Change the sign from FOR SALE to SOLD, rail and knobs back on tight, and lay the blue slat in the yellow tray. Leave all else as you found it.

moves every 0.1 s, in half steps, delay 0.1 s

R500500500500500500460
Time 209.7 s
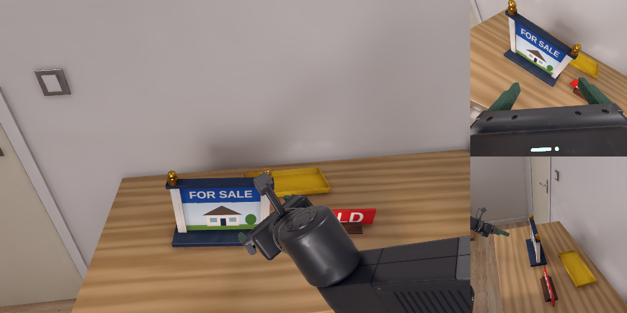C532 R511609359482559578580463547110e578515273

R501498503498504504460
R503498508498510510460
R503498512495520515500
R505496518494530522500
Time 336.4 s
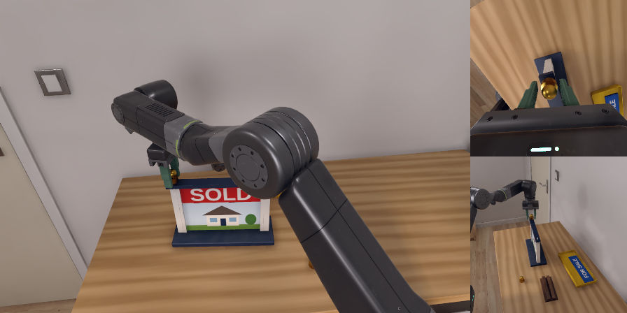C532 R454620407501600500511500599041e510553334

R503496499499388502500
R503498499500388500500
R504498497502390501500
R502498496500390500500
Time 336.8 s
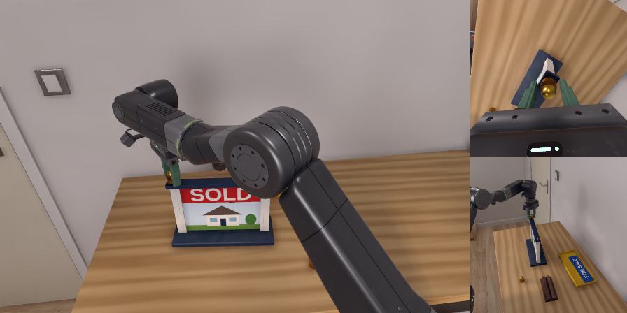C532 R454619407500600500435500576041e510552334

R503496499500388500500
R501498498500388500500
R503498499500388500500
R502498496500388500500
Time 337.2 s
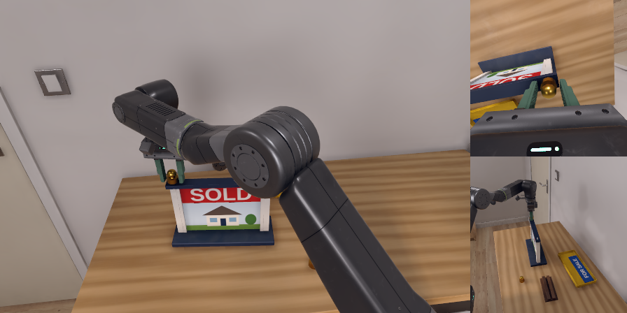C532 R454619407500600500400500504041e510552334

R503498499500390500500
R501498498500390500500
R503498499500388500500
R504498497500388500500
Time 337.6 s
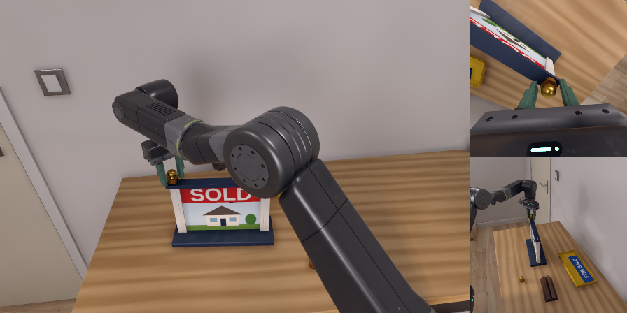C532 R454619407500600500437500422041e510553334

R504498497502388501500
R502498496502388501500
R501498498500388500500
R501498498500390500500
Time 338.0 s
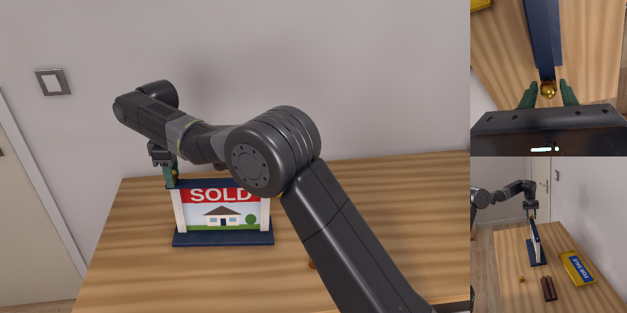C532 R454619407500600500504500400041e511552334

R503498499500390500500
R504496497500388500500
R503496499500388500500
R501498498502388501500
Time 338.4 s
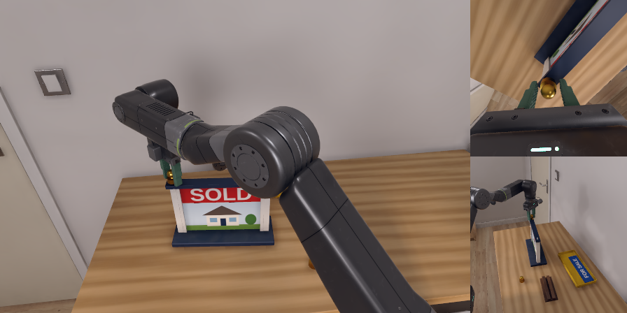C532 R454619407500600500582500443041e510552334

R502498496502388501500
R502498496500390500500
R503498499500390500500
R503498499500394500460
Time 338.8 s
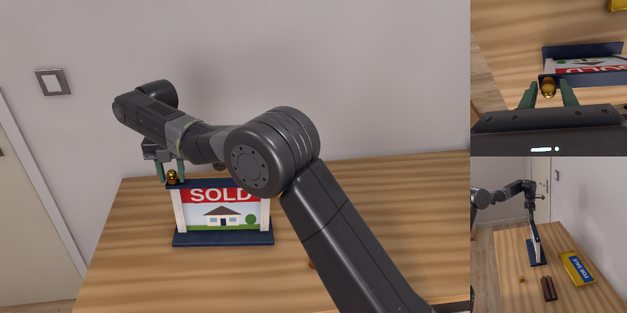C532 R454619407500600500599500511041e510552334

R504498497500428500500
hold
R501498498502534501500
R501498498502584501500
